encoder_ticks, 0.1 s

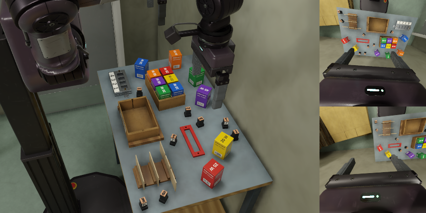R joints 3 143 9 107 -80 54 115, 381 -383 1400, 0 0 -100, 0 100 0, 110. L joints 164 10 -126 109 -43 62 -166, 375 12 1382, 0 0 -100, -2 100 0, 110. Torso joints 920. Base. Camera 120 -866 1867, 21 68 -71, 96 -29 1
2085,3680,2151,3269,1132,2664,3358,110,3918,2160,617,3294,1557,2759,159,110,920,0,0,2048

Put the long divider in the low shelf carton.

2081,3681,2149,3265,1134,2663,3355,110,3909,2174,608,3292,1527,2753,222,80,920,0,0,2048
